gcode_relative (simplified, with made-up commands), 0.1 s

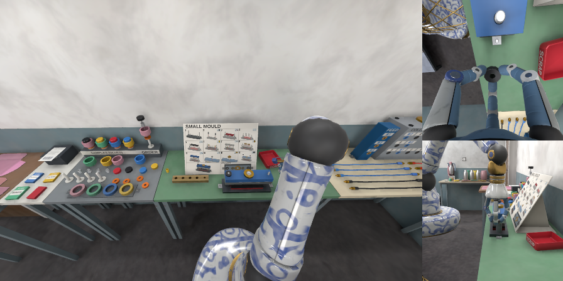R 404 -284 100, -1 1 -100, 77 -64 -1, 25, tips 0 -21 147, 18 10 146, -17 10 146. Base. Camera 24 141 703, 76 -9 -65, -11 -99 0

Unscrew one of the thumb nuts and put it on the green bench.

G91 G1 X-1.7 Y-5.9 Z-19.3 A0.0 B0.1 C-6.5 S10.1
